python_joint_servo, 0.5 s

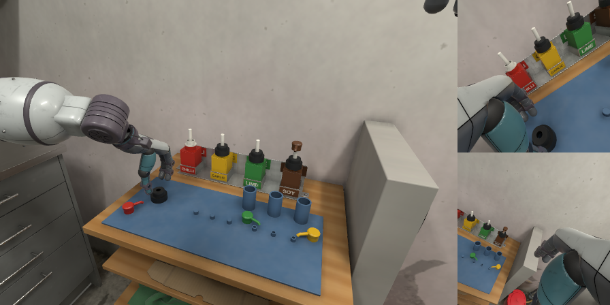R joints 131 70 -52 122 -88 108 -130, 520 -330 509, 0 0 -100, 100 0 0, 119, tips 21 -14 152, 30 130 154, 6 130 155. L joints 108 54 -90 119 46 -75 76, 708 187 71, 0 0 -100, -100 -10 0, 59, tips 22 -18 153, 30 -97 155, 6 -98 155. Torso joints 451. Camera 255 -270 472, 80 40 -44, 46 -89 2
right.servo_j([2.278, 1.216, -0.912, 2.128, -1.532, 1.883, -2.267])
right.gripper.move(0.119)
right.move_thumb(0.021, -0.014, 0.152)
right.move_index(0.030, 0.130, 0.154)
right.move_middle(0.006, 0.130, 0.155)
left.servo_j([1.882, 0.951, -1.579, 2.080, 0.810, -1.316, 1.333])
left.gripper.move(0.059)
left.move_thumb(0.022, -0.018, 0.153)
left.move_index(0.030, -0.097, 0.155)
left.move_middle(0.006, -0.098, 0.155)
torso.move(0.451)

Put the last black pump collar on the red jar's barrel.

right.servo_j([2.277, 1.215, -0.913, 2.127, -1.534, 1.883, -2.267])
left.servo_j([1.852, 0.944, -1.586, 2.065, 0.780, -1.296, 1.339])
